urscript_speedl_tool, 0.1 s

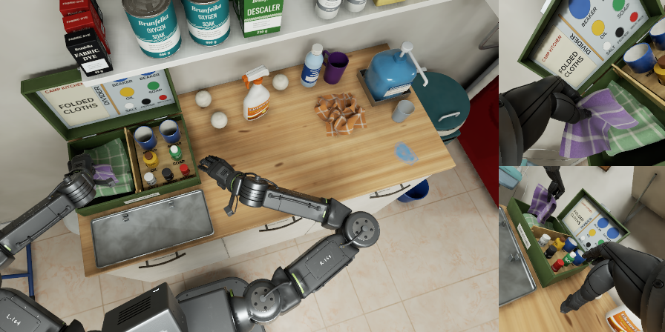R -107 1003 360, -27 93 23, -71 -36 60, 81, tips 13 -11 103, 18 89 104, 4 89 105, -11 90 102, -23 88 86. L -483 1001 384, -16 98 14, 32 19 -93, 0, tips 13 -31 105, 18 -43 106, 4 -43 106, -11 -38 103, -23 -40 92. Base. Camera 2077, 1 93 37, 100 -1 0

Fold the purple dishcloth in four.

speedl(in_tool([0.000, 0.000, 0.000, 0.00, 0.00, 0.00]), a=5) # right
rq_move(0) # right
set_thumb([0.000, 0.000, 0.000]) # right
set_index([0.000, 0.000, 0.000]) # right
set_middle([0.000, 0.000, 0.000]) # right
set_ring([0.000, 0.000, 0.000]) # right
set_little([0.000, 0.000, 0.000]) # right
speedl(in_tool([0.007, -0.023, 0.052, -0.10, -0.01, 0.03]), a=5) # left
rq_move(255) # left
set_thumb([0.000, 0.000, 0.000]) # left
set_index([0.000, 0.000, 0.000]) # left
set_middle([0.000, 0.000, 0.000]) # left
set_ring([0.000, 0.000, 0.000]) # left
set_little([0.000, 0.000, 0.000]) # left
set_base([0.000, 0.000, 0.00])
